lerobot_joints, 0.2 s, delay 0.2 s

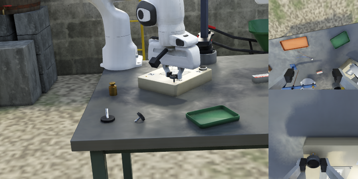R joints 14 17 24 146 -20 19 85, 398 -66 71, 0 0 -100, -49 -87 0, 29. L joints 4 5 3 117 0 58 7, 623 293 300, 0 0 -100, 0 -100 0, 80. Camera 1753 177 504, -91 -26 -33, -25 97 -8
{"right_j1.pos": 13.7, "right_j2.pos": 17.0, "right_j3.pos": 23.6, "right_j4.pos": 146.1, "right_j5.pos": -20.3, "right_j6.pos": 19.3, "right_j7.pos": 85.2, "right_grip.pos": 36, "left_j1.pos": 3.6, "left_j2.pos": 5.0, "left_j3.pos": 3.2, "left_j4.pos": 117.1, "left_j5.pos": -0.3, "left_j6.pos": 57.8, "left_j7.pos": 7.0, "left_grip.pos": 100}

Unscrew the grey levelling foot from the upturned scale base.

{"right_j1.pos": 3.9, "right_j2.pos": 19.0, "right_j3.pos": 32.1, "right_j4.pos": 145.3, "right_j5.pos": -28.5, "right_j6.pos": 21.0, "right_j7.pos": 40.5, "right_grip.pos": 31, "left_j1.pos": 3.6, "left_j2.pos": 5.0, "left_j3.pos": 3.2, "left_j4.pos": 117.1, "left_j5.pos": -0.3, "left_j6.pos": 57.9, "left_j7.pos": 7.0, "left_grip.pos": 100}
